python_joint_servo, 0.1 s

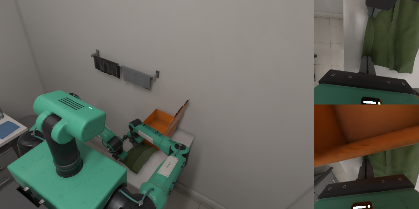R joints 74 2 -97 74 77 -78 79, 580 95 14, 0 1 -100, -9 -100 -1, 2. L joints 80 34 -113 124 -130 72 -85, 444 103 16, 25 -3 -97, -11 -99 0, 2. Torso joints 654. Base. Camera -138 -368 1063, 72 33 -61, 49 -87 10
right.servo_j([1.300, 0.043, -1.700, 1.288, 1.340, -1.356, 1.374])
right.gripper.move(0.002)
left.servo_j([1.390, 0.589, -1.979, 2.159, -2.271, 1.254, -1.490])
left.gripper.move(0.002)
torso.move(0.654)
base.move(0.000, 0.000, 0.000)

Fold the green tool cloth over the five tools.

right.servo_j([1.297, 0.042, -1.702, 1.283, 1.338, -1.353, 1.371])
right.gripper.move(0.003)
left.servo_j([1.387, 0.589, -1.981, 2.154, -2.267, 1.251, -1.494])
left.gripper.move(0.003)
